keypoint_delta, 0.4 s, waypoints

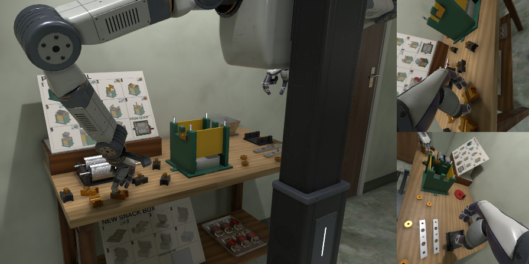R 336 213 1392, -1 100 0, -100 -1 5, 39, tips 15 20 124, 23 73 125, 6 73 125, -10 41 66, -22 39 59. L -238 447 916, -29 95 8, -28 0 -96, 43, tips 15 -18 124, 24 -75 125, 6 -76 125, -10 -40 66, -21 -40 59. Base. Camera 1261, 0 28 96, 100 -1 0

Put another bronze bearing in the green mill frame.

R500500500t500500500r500500500l500500500 L500517500498501496501501505t500501500i500500500m500500500r500500499l500500500
